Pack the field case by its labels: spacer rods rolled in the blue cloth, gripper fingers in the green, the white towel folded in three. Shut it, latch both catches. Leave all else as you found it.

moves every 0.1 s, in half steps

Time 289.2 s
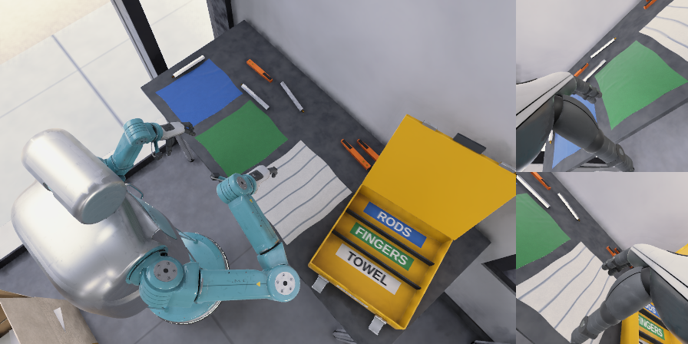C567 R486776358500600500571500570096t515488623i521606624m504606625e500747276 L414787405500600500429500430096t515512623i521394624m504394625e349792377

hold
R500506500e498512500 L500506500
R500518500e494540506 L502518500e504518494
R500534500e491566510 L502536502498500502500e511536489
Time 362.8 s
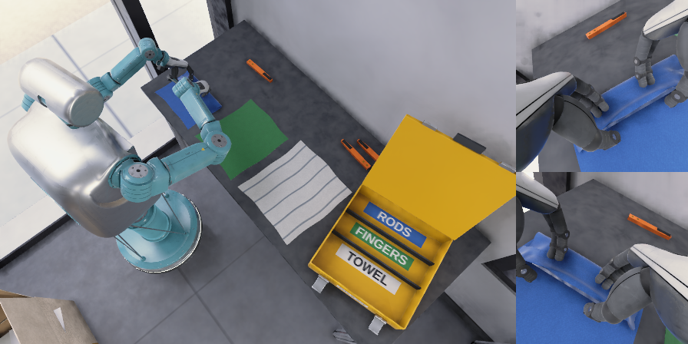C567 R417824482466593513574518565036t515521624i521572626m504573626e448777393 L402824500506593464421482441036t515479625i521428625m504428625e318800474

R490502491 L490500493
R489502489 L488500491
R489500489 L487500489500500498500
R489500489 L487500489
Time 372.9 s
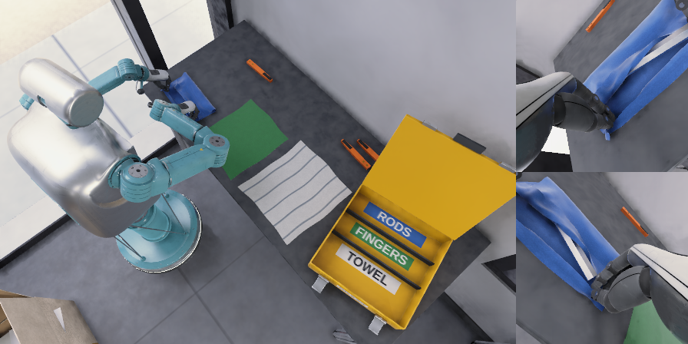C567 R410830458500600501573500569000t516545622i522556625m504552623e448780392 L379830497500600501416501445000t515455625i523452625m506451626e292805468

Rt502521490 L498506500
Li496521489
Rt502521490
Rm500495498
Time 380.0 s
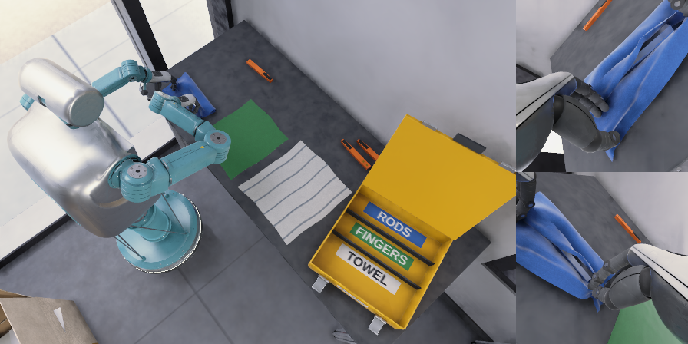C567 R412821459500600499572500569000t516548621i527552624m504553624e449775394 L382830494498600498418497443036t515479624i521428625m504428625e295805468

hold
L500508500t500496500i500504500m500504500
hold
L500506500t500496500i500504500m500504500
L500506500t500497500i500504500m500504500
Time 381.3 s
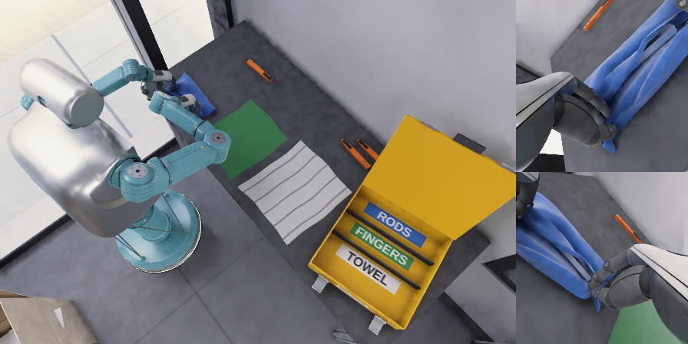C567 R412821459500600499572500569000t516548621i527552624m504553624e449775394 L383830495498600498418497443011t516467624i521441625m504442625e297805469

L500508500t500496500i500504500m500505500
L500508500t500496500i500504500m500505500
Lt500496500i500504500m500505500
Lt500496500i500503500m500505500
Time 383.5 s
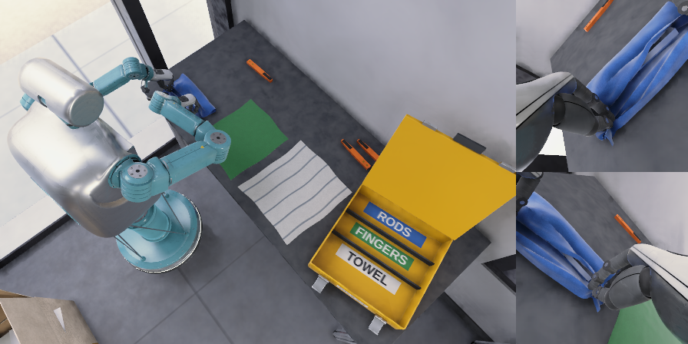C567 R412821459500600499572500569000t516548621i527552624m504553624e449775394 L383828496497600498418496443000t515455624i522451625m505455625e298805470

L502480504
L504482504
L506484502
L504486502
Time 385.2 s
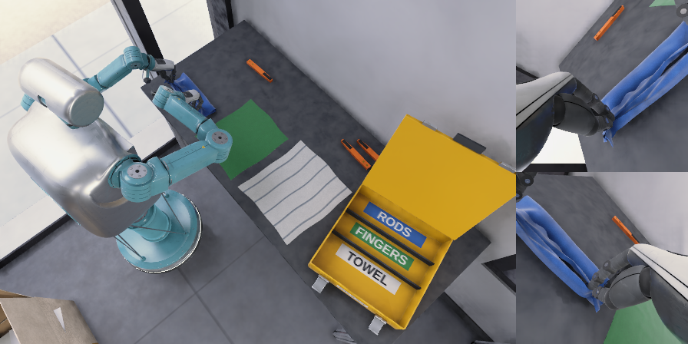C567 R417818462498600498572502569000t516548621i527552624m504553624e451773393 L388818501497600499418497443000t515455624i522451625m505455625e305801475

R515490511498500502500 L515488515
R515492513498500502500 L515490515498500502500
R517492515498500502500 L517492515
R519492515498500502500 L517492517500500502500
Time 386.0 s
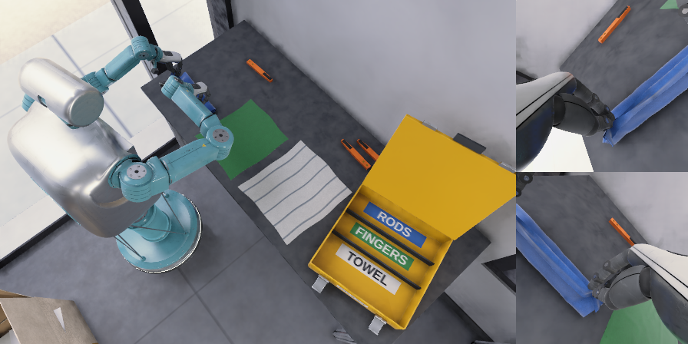C567 R424814468495600495572507569000t516548621i527552624m504553624e452769394 L395814507494600496418493443000t515455624i522451625m505455625e315796479

R515494511 L513494513500500502500
R512496509 L509496511
R508498506 L508498506
L504498504500500500500
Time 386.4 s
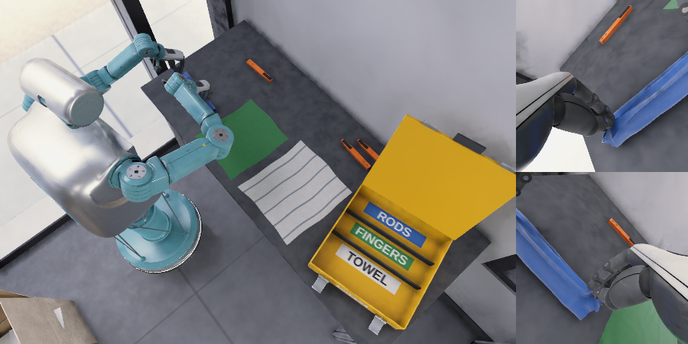C567 R426814470494600495572508569000t516548621i527552624m504553624e452768394 L397814509494600496418492443000t515455624i522451625m505455625e317795480

hold
hold
R504500504498500502500 L504500504500500502500
R510500509 L508502508498500502500
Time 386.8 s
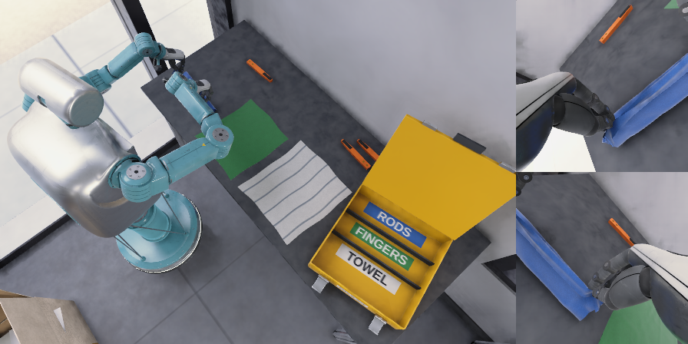C567 R427814471493600494572509569000t516548621i527552624m504553624e452768395 L398814509493600496418491443000t515455624i522451625m505455625e318794480

R515500513498502502500 L513502513498500504500
R517502515498502502500 L517502515498500504500
R519504517496500504500 L519502515498500504500
R519504517496500504500 L519504517498500504500
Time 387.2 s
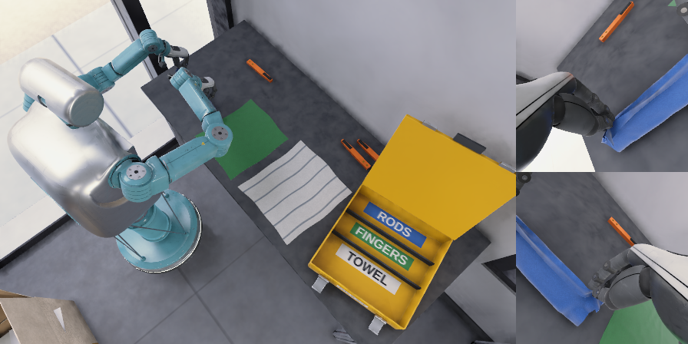C567 R430814474491599491572512568000t516548621i527552624m504553624e451767396 L401814513490599493418488443000t515455624i522451625m505455625e323792481

R519504517498500504500 L519504517498500504500
R519506517498500504500 L519506517498500504500
R519508515498500502500 L519510517498500504500
R519510515498500502500e495494510 L519510517498500502500
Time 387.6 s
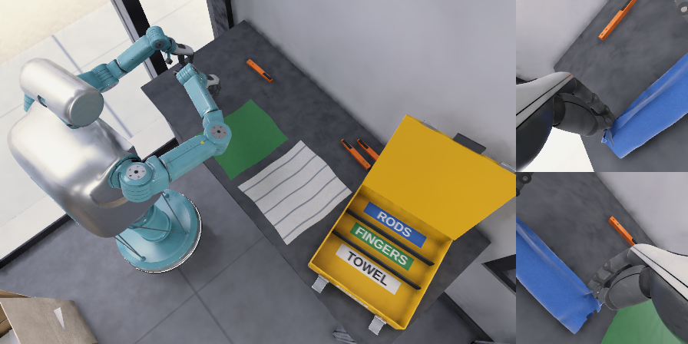C567 R434816477489599489572515568000t516548621i527552624m504553624e450767397 L406816516487599491419484444000t515455624i522451625m505455624e328788482

R519510515496500504500e495492510 L519510517498500502500
R517510515 L517508515498500504500
R515508515498500502500 L515508513498500504500
R515508513498500502500 L513508513
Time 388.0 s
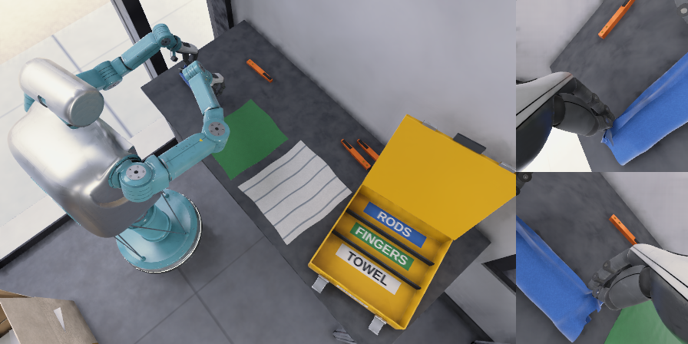C567 R438818481487598487571519568000t516548621i527552624m504553624e449766399 L409818519484598489419481444000t515455624i522451625m505455624e333785482

R512506509498500502500 L511506511500500502500
R508504506 L508504506
L504502504
L500500502500500500500
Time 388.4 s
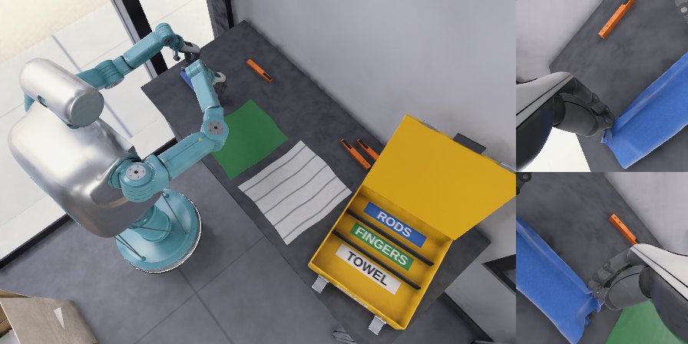C567 R439819482486598486571520567000t516548621i527552624m504553624e448766401 L411819520483598489419480444000t515455624i522451625m505455624e336783482

R500500500
L500500500
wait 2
R504502502 L504502504
R508504506502500498500 L508504506502500498500
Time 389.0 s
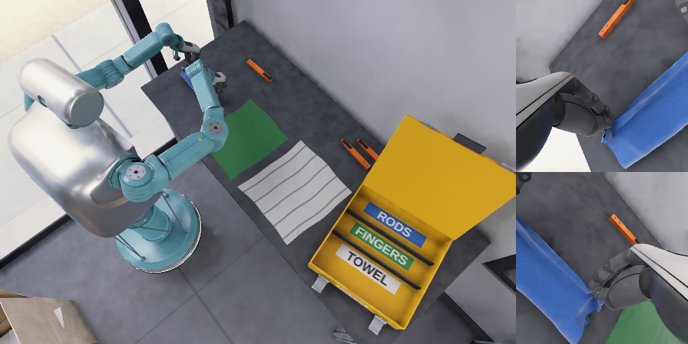C567 R439819482486598486571520567000t516548621i527552624m504553624e448766401 L411819520483598489419480444000t515455624i522451625m505455624e336783482

R511508511 L512506509502500496500
R513510513504500496500 L515510511502500494500
R515510515504500496500 L517510515504500494500
R515510513504500496500 L517510515504500494500
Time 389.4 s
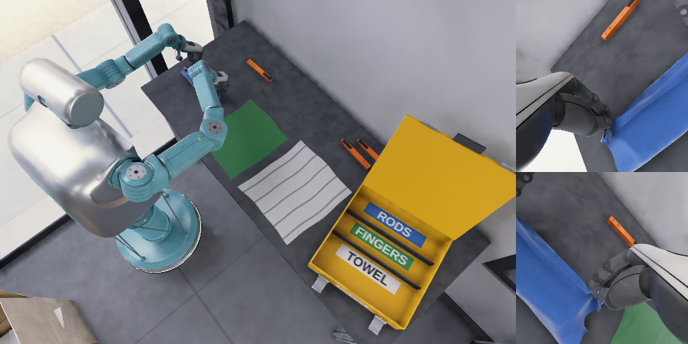C567 R442821485488599488572517568000t516548621i527552624m504553624e447767401 L414821523487599491419484444000t515455624i522451625m505455624e338782481

R515510515504500496500 L515510513504500494500
R515512515504500496500 L515510513
R513514513504498496500 L515512513504500496500
R515514511504498494500 L515514513504500494500
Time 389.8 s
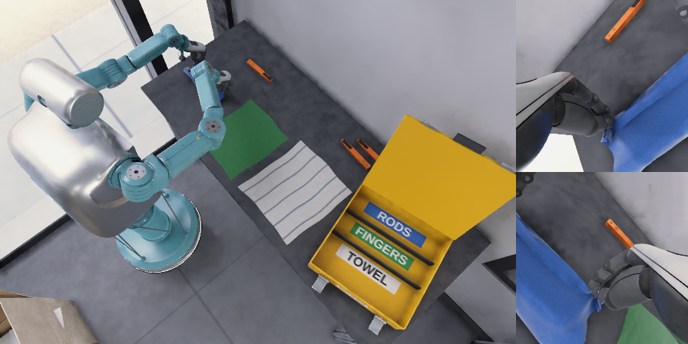C567 R446823488491599491572513569000t516548621i527552624m504553624e445767402 L418823526490599493418488444000t515455624i522451625m505455624e340781481

R515516511504500494500 L513516511504500494500
R513516513504500496500 L511516511
R511516511504500496500 L511516511502500496500
R510512509 L511512511502500496500
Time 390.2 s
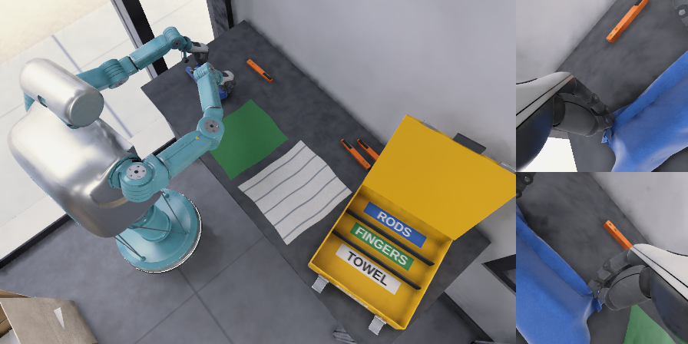C567 R449826490494600494572508569000t516548621i527552624m504553624e444769403 L421826528493600495418492443000t514455624i522451625m505455624e342780480

R506510506504500498500 L508508508502500496500
R506506504 L504506504
L502504502502500498500
hold
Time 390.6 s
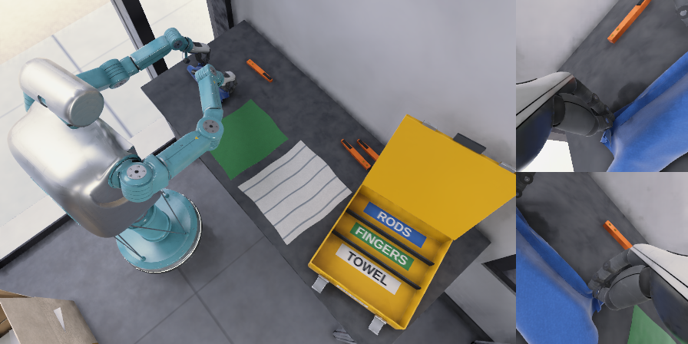C567 R450828491495600496572507569000t516548621i527552624m504553624e443769403 L422828529495600496418494443000t514455624i522451625m505455624e343780480

hold
hold
hold
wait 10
R502500502500500498500t503519490 L502500502i497518491
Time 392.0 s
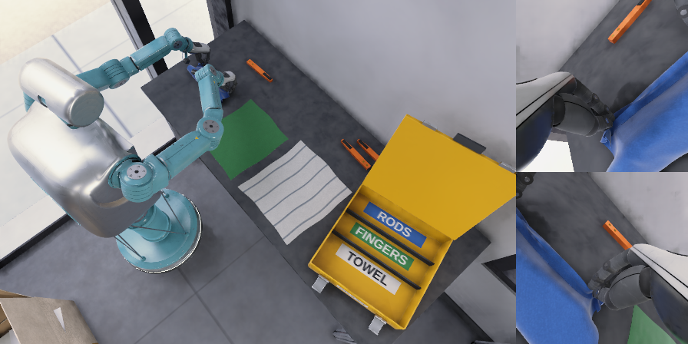C567 R450828491495600496572506569000t516548621i527552624m504553624e443769403 L422828530495600497418494443000t514455624i522451625m505455624e343780480

R504500504t502510495i494492496m501498499 L504500502t503484492i498508496m500500498
R504500504502502498500t500491501i495506500m501509501 L504500502502500498500t501504499i500494500m499488501
R504500504502502498500t500478503i496515501m501516501 L504500504t501518501i500482501m499476503
R502500502502500498500t501475503i498516501m500515501 L504500504502500498500t501522502i501484500m500482502
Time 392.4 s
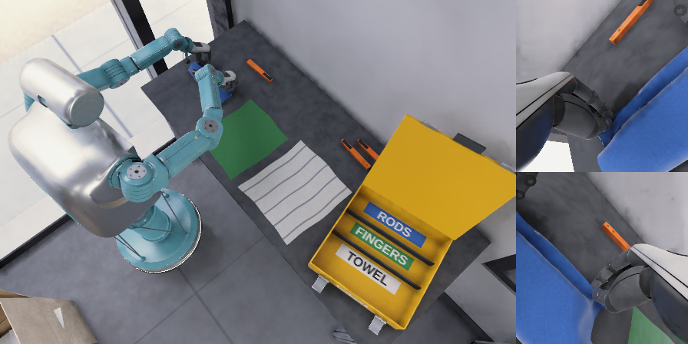C567 R451828492497600497573505569004t515541622i522558624m504560625e443769404 L422828530496600498418495443000t515459623i522444626m504444625e344779479

R502500504502500496500t500481502i498513501m500510501 L504500502i499487500m500487500
R504500502t500492500i499505500m500503500 L504500502500500498500t500508500m500495499
R504500504502500498500t500499500m500501500 L504500502502500496500
R504498504502500498500 L504500502
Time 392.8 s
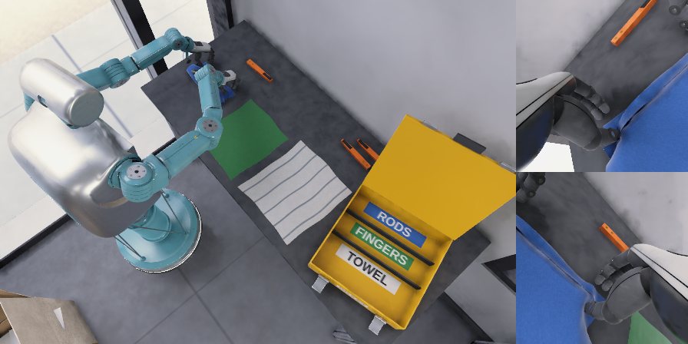C567 R452828493499600498573502569031t515524624i521570625m504569625e442769404 L424828531498600499418498443029t515475624i521431626m504431626e344779479

R502500504502500498500 L502502504
R504500504502500498500 L504498504502500498500
R504500502502500498500 L504500502
L502500502500500498500
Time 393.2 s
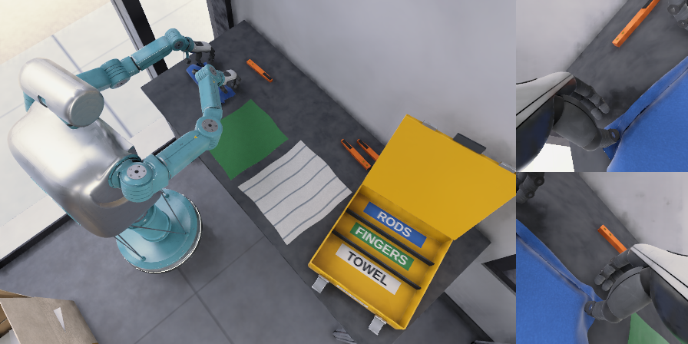C567 R452828494500600500573500569030t515524624i521570625m504570625e442769404 L424828532499600500418499443030t515476624i521431626m504431626e344779479

hold
hold
hold
R500490500t500495500i500505500m500505500 L498490500t500505500i500495500m500495500
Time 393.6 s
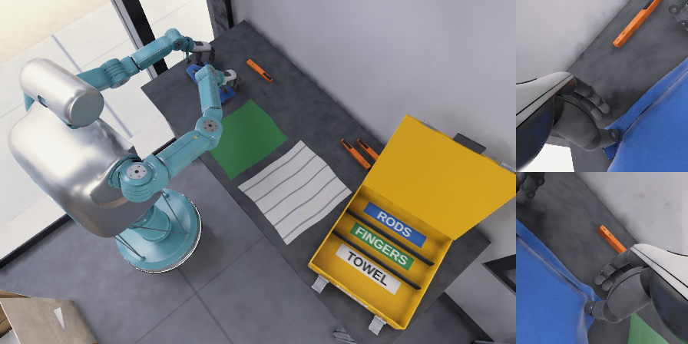C567 R453828494500600500573500569030t515524624i521570625m504570625e442769404 L424828532500600500418500443030t515476624i521431626m504431626e344779479

R500478498 L496478498500498500500
R505466490500498500500e521480489 L494470498500496500500
R509464482e529480482 L492466500500494500500
R515468475 L488468501502492500500
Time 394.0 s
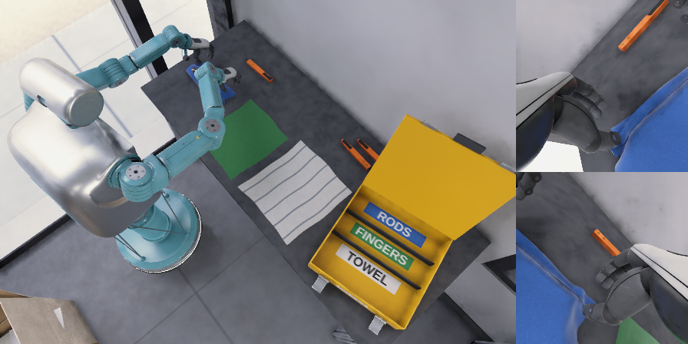C567 R453821492500600500572500569040t515520624i521574625m504574625e446766402 L423822532500600500419500441039t515480624i521426626m504426626e342779480

R520474467500498500500 L484476503500492500500
R524478461 L482482503500492500500
R526482459 L480484501500490500500
R526484459 L480486503500490500500
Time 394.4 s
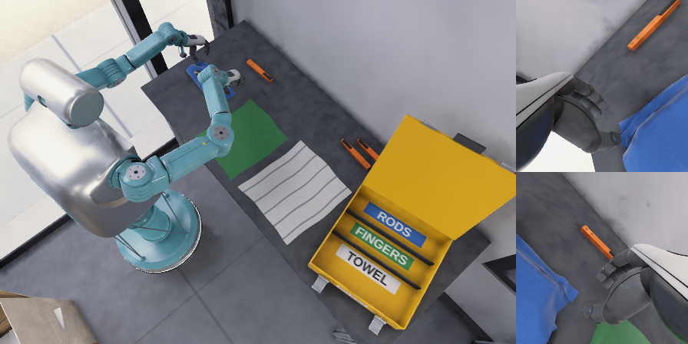C567 R458816484501600500572499570040t515520624i521574625m504574625e454765394 L419817532500600500424500436039t515480624i521426626m504426626e339781481

R526484459 L482484503500490500500
R524484463500498500500 L484486503500492500500
R520486469 L486488501500494500500
R515490477 L488492501500494502500
